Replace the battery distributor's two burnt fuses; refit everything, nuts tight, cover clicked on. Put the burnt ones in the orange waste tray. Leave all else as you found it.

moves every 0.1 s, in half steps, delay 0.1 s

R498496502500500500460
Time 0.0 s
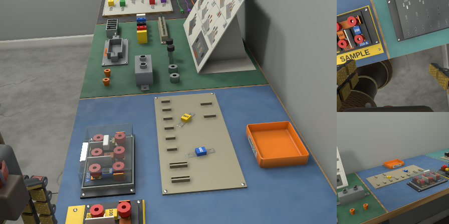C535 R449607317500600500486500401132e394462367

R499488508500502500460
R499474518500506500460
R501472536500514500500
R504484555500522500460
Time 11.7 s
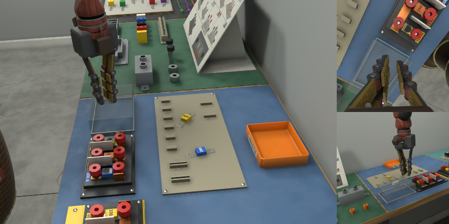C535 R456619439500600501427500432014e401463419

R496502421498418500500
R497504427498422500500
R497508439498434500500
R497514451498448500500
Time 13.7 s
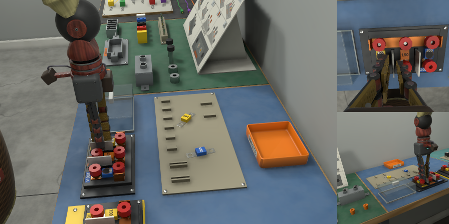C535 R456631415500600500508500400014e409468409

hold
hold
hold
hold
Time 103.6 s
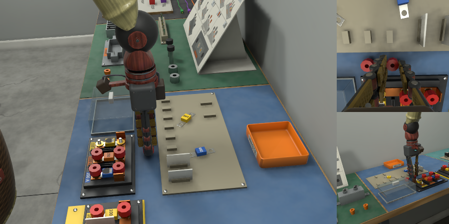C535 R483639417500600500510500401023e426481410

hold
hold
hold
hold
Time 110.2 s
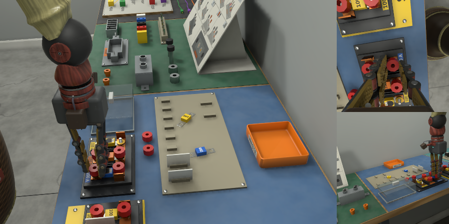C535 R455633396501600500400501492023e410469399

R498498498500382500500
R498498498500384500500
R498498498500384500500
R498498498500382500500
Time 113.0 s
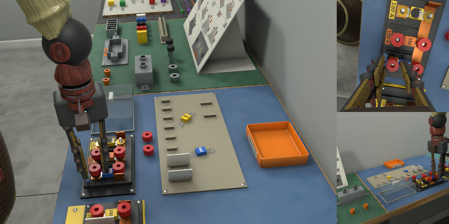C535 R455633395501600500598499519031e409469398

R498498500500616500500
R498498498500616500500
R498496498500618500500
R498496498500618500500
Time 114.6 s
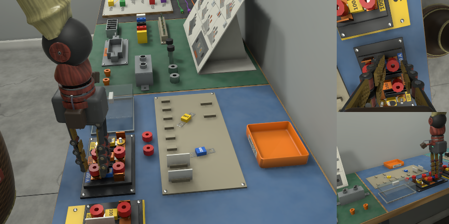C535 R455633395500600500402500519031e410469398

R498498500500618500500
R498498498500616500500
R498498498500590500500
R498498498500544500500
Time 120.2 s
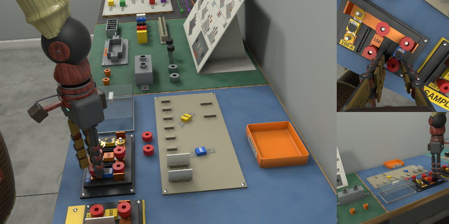C535 R455633396501600500552499415031e409469399

R500496498502616500500
R498498498500616500500
R498498498500618500500
R496496499500618500500
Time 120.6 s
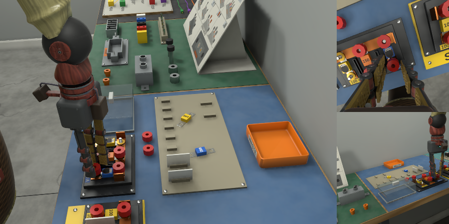C535 R455633396500600500468500405031e410469399

R496496499500616500500
R498496500500616500500
R498498498500618500500
R498498498500618498500
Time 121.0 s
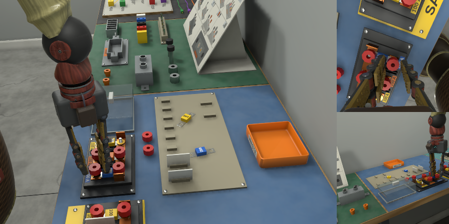C535 R455632396500600500406500465031e409469399

R498498498500616498500
R496496497500616500500
R498498500500618500500
R498498500500618500500
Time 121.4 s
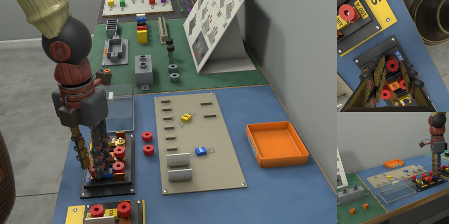C535 R455632396500600500414500550031e409469399

R498498500500608500500
R498498498500568498500
R498498498500524498500
hold
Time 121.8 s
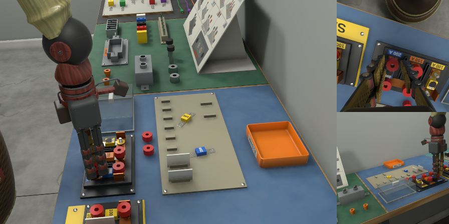C535 R455633396501600500460500592031e410469399

hold
R498496500500500500487
hold
hold
hold
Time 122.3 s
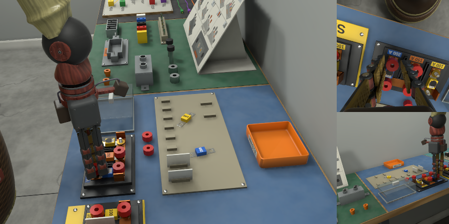C535 R455633396501600500461500592031e409469399

hold
hold
hold
hold
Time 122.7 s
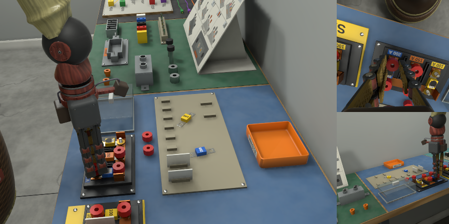C535 R455633396501600500460500592023e409469399

R496498497500474500500
R496498497500426500500
R496498497500394500500
R496498497500384500500
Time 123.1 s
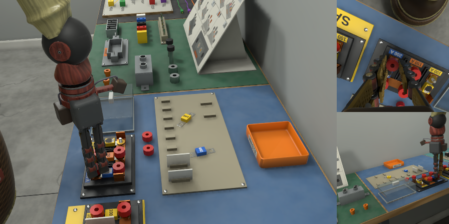C535 R455633396501600500438501579023e409469399

R498498498500384500500
R498498498500384500500
R498498498500382500500
R498498498500382500500
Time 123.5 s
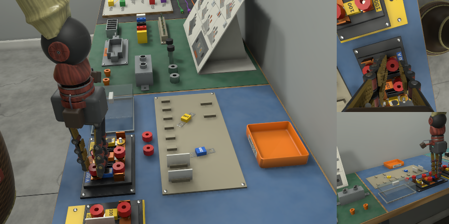C535 R455633396501600500400501504023e409469399

R498498498500382500500
R500498498500382500500
R500498500500382500500
R500498500500384500500
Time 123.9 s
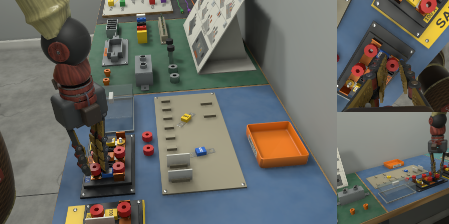C535 R455633395500600500434500425023e409469398

R500498500500384500500
R500496500500382500500
R500496500500382500500
R498496500500382498500
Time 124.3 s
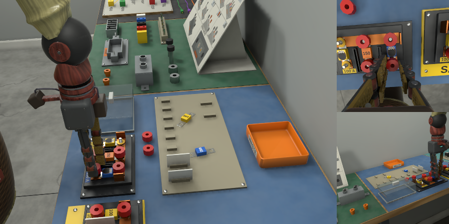C535 R455633395500600500516500401023e409469398

R498496502500382498500
R498496502500384500500
R498496502500384500500
R498496502500382500500
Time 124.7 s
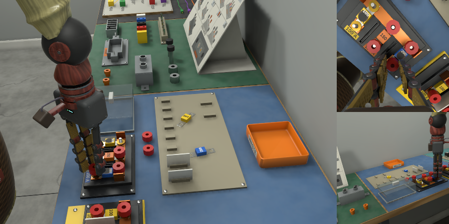C535 R455632395500600500586500450023e409469399

R496496501500382500500
R496496501500382500500
R496496499502382500500
R496496499502382500500
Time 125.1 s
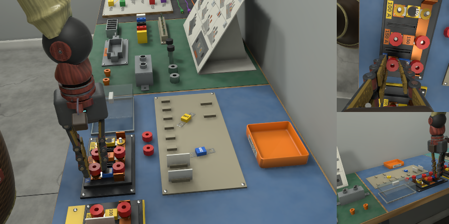C535 R456632395500600500594500535023e409469399

R496496499500410500510
R496496499500456500507
hold
hold
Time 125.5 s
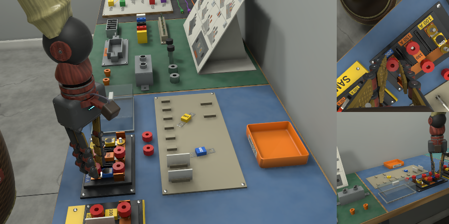C535 R456632396500600500554500584023e409469399

hold
hold
R498498498500526500500
R498498498500574500500
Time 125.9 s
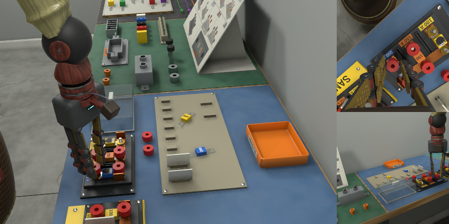C535 R455632396500600500554500584030e409469399

R498496498500606500500
R498496500500616500500
R498496500500618500500
R498498498500616500500
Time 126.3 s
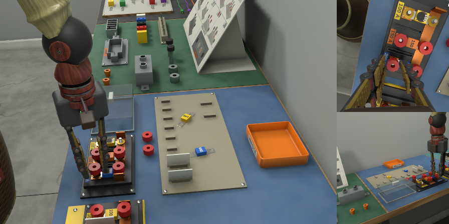C535 R455632396500600500595500530030e409469398

R498498498500616500500
R498498498500618500500
R496496499500618500500
R496496499500616500500
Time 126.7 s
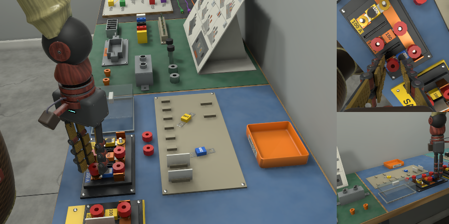C535 R455632396500600500584500445030e409469398

R498498498500616500500
R498498498500618500500
R498498498500618500500
R498496500500618500500
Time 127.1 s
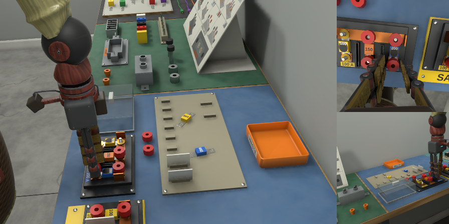C535 R455632396501600500511500401030e409469399

R498496500500616500500
R496498497500616500500
R496498497500618500500
R498498498502618500500
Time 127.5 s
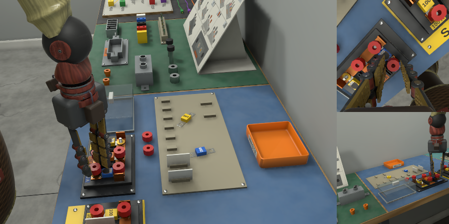C535 R455632396500600500430500428030e410469399

R498496500500616500500
R498498500500616500500
R498498500500618500500
R496498497500618500500
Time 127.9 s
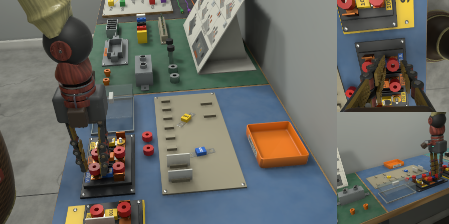C535 R455632396500600500400500508030e410469399

R496498497500618500500
R498498498500618498500
R498498500500590500500
R498498500500542500500
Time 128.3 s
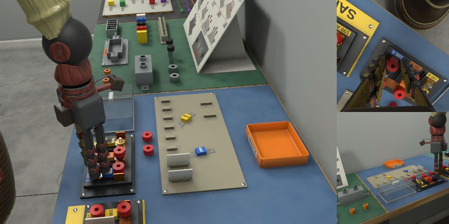C535 R455633395500600500444500583030e410469398

hold
hold
R496496497500500500500
hold
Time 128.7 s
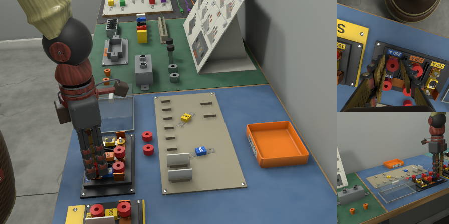C535 R455633396500600500460500592030e410469398

hold
R498498500500500500488
hold
hold
hold
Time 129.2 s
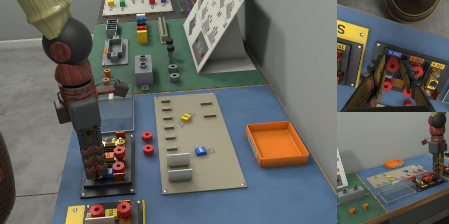C535 R455633396500600500460500592030e410469399

hold
hold
hold
hold
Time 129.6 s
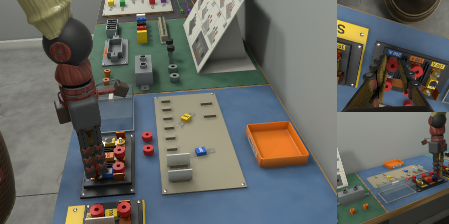C535 R455633396500600500460500592023e410469399

R498496498500474500500
R498496498500426500500
R498496498500394500500
R498496498500384498500
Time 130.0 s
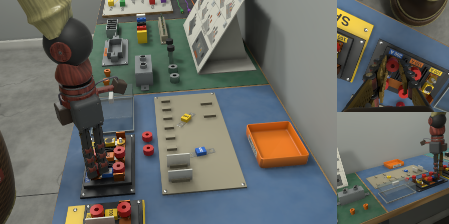C535 R455633396500600500438500579023e410469399

R498496498500384500500
R498496498500384500500
R498496498500382500500
R498496498500382500500
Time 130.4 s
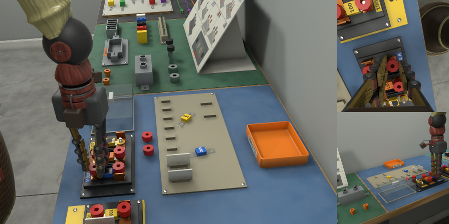C535 R455633396500600500400500504023e410469399

R498496498500382500500
R498496500500382500500
R498496500500384500500
R498496500502384500500
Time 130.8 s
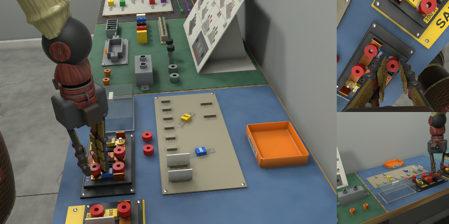C535 R455633395500600500434500425023e410469399

R498496500502382500500
R498496500500382500500
R498496500500382500500
R498496500500382500500
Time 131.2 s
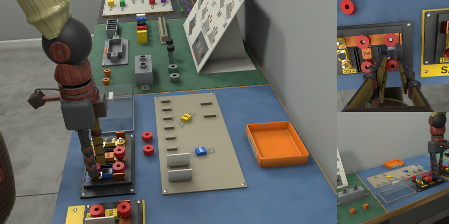C535 R455633395500600500516500401023e410469399

R498496500500384500500
R498496500500384500500
R498496500500382500500
R496496499500382500500
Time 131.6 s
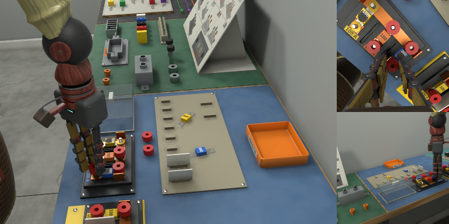C535 R455633395500600500586500450023e410469399

R496496499500382500500e498506500
R496496499500382500500
R496496499500384500500
R496496499500384500500
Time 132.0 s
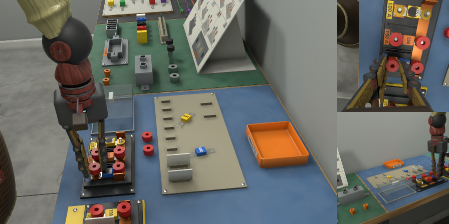C535 R455633396501600500593500535023e409469399

R496496499500408500510
R496496499500456500507
hold
hold
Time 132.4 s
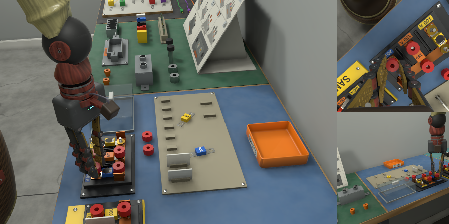C535 R455633396501600500555500584023e409469399

R498496498502500500500
hold
R498498498500528500500
R498496498500574500500
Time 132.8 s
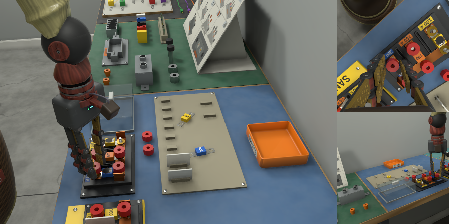C535 R455632396501600500554499584030e409469398

R498496500500606500500
R498496500500616500500
R498496498500616500500
R498496498500616500500
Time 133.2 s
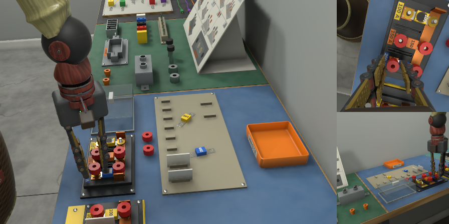C535 R455632396500600500595500530030e409469399

R498498498500618500500
R498498498500618500500
R498496498500618500500
R498496500500618500500
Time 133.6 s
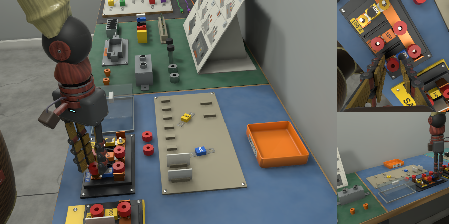C535 R455632396500600500584500445030e409469399

R498496500500616500500
R496498497500616500500
R498498498500618500500
R498498498500618500500
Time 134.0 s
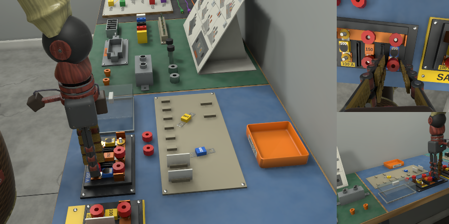C535 R455632396500600500511500401030e409469399

R498496500500616498500
R496496499500616498500
R496496497500618500500
R498498498502618500500
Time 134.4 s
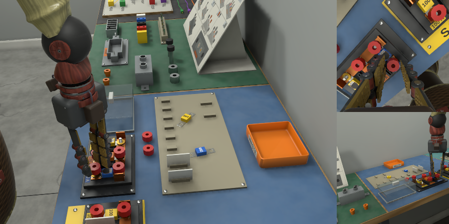C535 R455632396501600500430500428030e409469399

R498498498500616500500
R498498500500616500500
R498496500500618500500
R498498500500618500500
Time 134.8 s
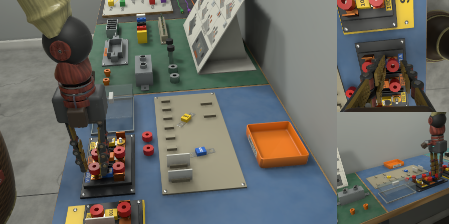C535 R455632396500600500400500508030e409469399

R498498498500618498500
R498498498500616498500
R496498497500590500500
R496498499500544500500
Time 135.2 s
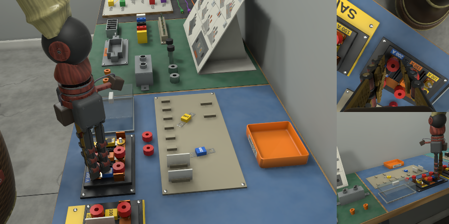C535 R455632396501600500443500582030e409469399

hold
R498496500500500500500
hold
hold
